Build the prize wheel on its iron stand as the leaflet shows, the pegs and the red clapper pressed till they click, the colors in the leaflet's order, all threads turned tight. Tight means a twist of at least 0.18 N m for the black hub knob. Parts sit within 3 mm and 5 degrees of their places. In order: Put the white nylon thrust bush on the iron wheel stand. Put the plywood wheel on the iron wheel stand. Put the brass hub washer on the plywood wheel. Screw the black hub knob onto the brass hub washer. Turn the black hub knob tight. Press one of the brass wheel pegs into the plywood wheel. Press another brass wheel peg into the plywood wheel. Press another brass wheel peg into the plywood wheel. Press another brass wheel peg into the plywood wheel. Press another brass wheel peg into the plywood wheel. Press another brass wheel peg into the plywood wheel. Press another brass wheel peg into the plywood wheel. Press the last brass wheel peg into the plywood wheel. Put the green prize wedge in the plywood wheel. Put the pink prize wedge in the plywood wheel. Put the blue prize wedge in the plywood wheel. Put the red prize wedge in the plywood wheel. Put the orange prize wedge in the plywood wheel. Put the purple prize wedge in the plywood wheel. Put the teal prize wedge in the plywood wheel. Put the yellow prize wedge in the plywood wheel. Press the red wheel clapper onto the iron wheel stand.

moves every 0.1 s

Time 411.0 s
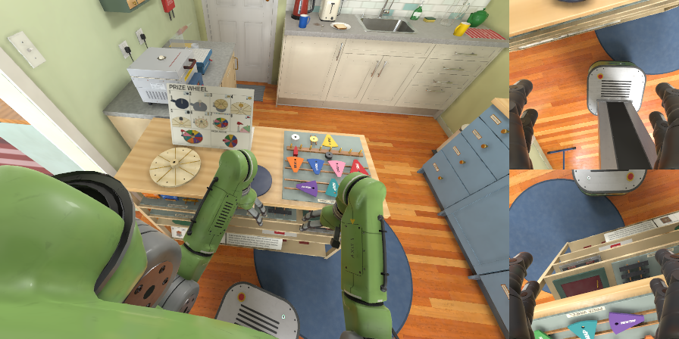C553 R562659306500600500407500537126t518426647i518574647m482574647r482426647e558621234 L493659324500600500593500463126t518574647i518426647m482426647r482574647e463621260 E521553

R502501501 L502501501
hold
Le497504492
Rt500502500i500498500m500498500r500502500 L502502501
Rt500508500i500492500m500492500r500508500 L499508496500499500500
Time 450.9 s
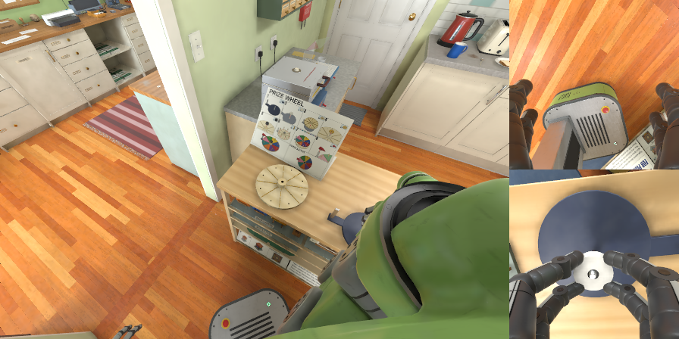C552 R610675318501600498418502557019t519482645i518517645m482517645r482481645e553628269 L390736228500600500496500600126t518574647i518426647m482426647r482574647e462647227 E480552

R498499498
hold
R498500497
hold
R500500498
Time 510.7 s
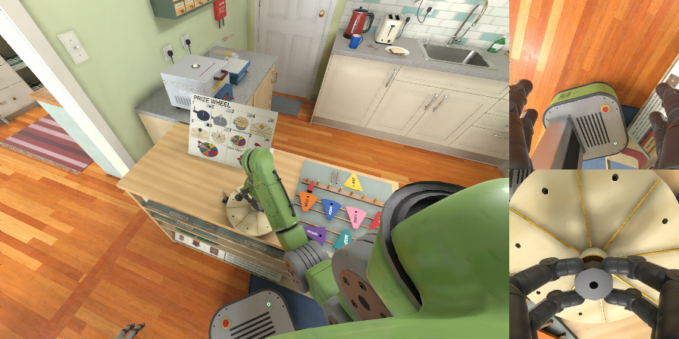C551 R506676346500600500442500581016t518483629i518515628m482517630r482483629e544639282 L398736231500600500496500600126t518574647i518426647m482426647r482574647e477649230 E480552

R502502501500558500500e494498503
R503502501500555500500
R502502501500542500500
R502502500500527500500
R502502500500513500500
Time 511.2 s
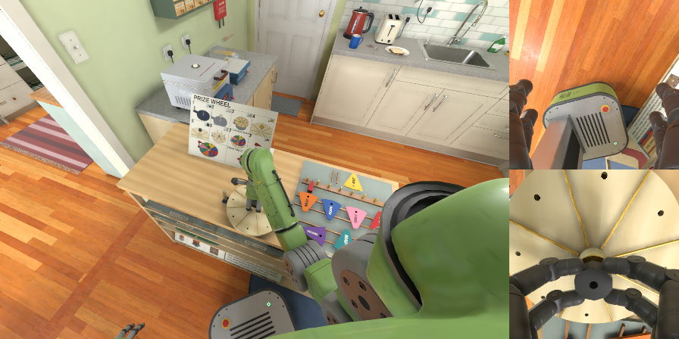C551 R507676346501600500521500598016t518483629i518515628m482517630r482483629e544640283 L399736231500600500496500600126t518574647i518426647m482426647r482574647e477649230 E480552

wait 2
Ri500499500m500495497r500505498
Rt500501499m500498499r500502499
Rt500499500i500501500m500501500r500499500
Rt500498500
Rt500497500i500503500m500503500r500497500
Rt500497500i500503500m500503500r500497500
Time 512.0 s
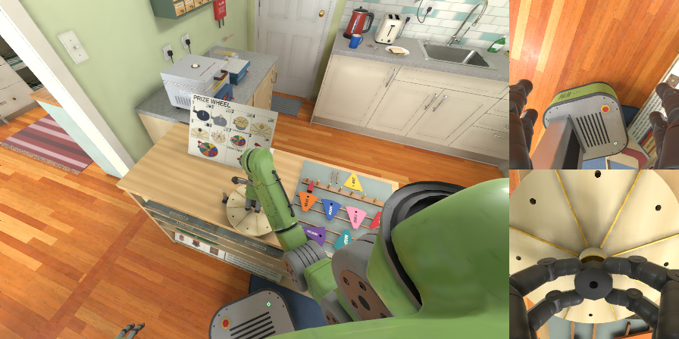C551 R506676346501600500524500597020t518481629i518517628m482518630r482481629e543640282 L398736231500600500496500600126t518574647i518426647m482426647r482574647e477649230 E480552

Rt500494500i500507500m500507500r500494500
Rt500495501i500507501r500495501
Rt500496502i500506502m500505501r500496501
Ri500504502
Rt500499501
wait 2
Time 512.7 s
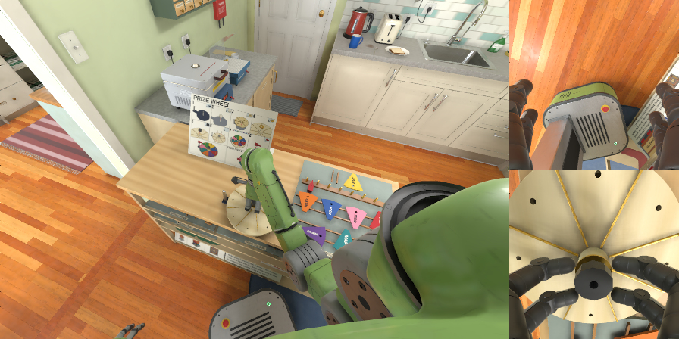C551 R506676346501600500524500597034t518475631i518525631m482525631r482475630e543640282 L398736231500600500496500600126t518574647i518426647m482426647r482574647e476649230 E480552

hold
R502502500500499500500
R502502500500492500500
R502502500500483500500
R502502500500467500500
R501502500500452500500e495488498 Le482505502
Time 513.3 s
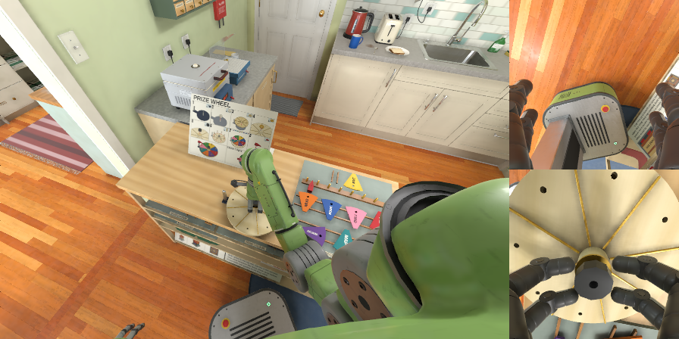C551 R507677346501600500499500600034t518475631i518525631m482525631r482475630e544639282 L398736231500600500496500600126t518574647i518426647m482426647r482574647e476649230 E480552

R501501500500444500500
R502501500500443500500
R502501500500443500500
R502502500499443500500
R501501501499443500500
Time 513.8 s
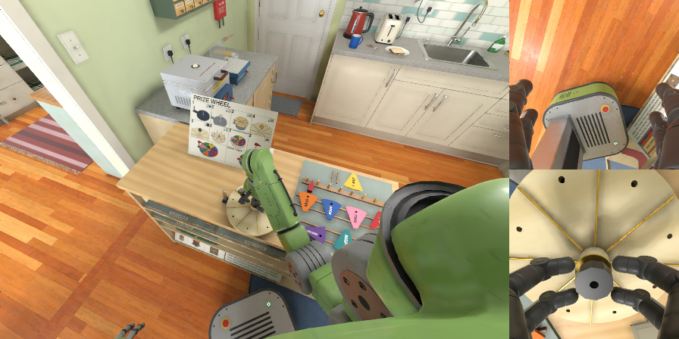C551 R506677346500600500414500551034t518475631i518525631m482525631r482475630e544635281 L398736231500600500496500600126t518574647i518426647m482426647r482574647e477649230 E480552

R502502500500443500500
R502501500500443500500
R502501500500443500500e495486499 Le482505502
R501501500500443500500
R501502500500443500500
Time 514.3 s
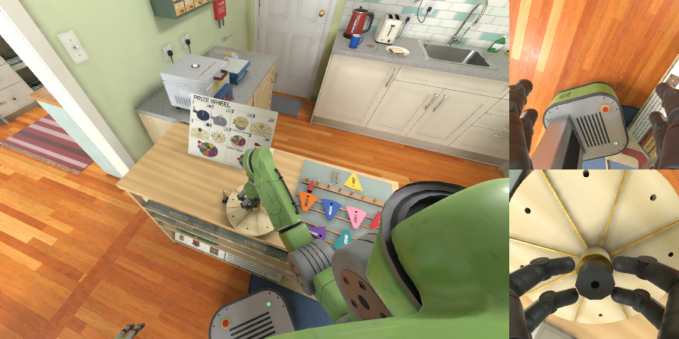C551 R507676346500600500412500452034t518475631i518525631m482525631r482475630e545629280 L398736231500600500496500600126t518574647i518426647m482426647r482574647e477649230 E480552

R501501500500443500500
R502501500500443500500
R502501500500443500500
R502501500500443500500
R502501500500443500500
